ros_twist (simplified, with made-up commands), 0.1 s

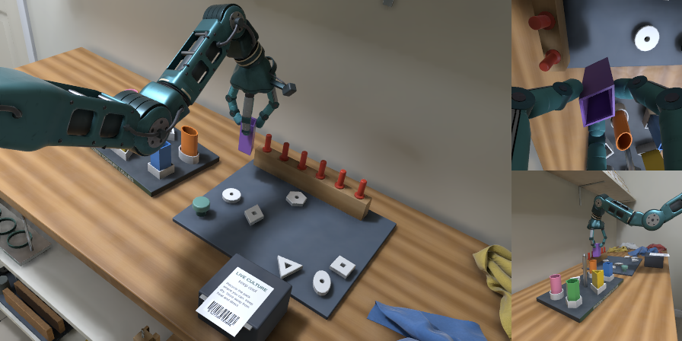R 668 3 157, 0 0 -100, -85 53 0, 32, tips 0 -24 152, 21 12 152, -21 12 151. Base. Camera -79 -485 711, 68 41 -61, 58 -81 10

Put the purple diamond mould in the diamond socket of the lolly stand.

twist: {linear: {x: 0.070, y: 0.257, z: 0.039}, angular: {x: -0.04, y: 0.01, z: 0.38}}
gripper: {position: 0.017}
thumb: {thumb_x: 0.000, thumb_y: 0.000, thumb_z: 0.000}
index: {index_x: 0.010, index_y: 0.000, index_z: 0.000}
middle: {middle_x: 0.000, middle_y: 0.000, middle_z: 0.000}
cmd_vel: {linear: {x: 0.000, y: 0.000}, angular: {z: 0.00}}
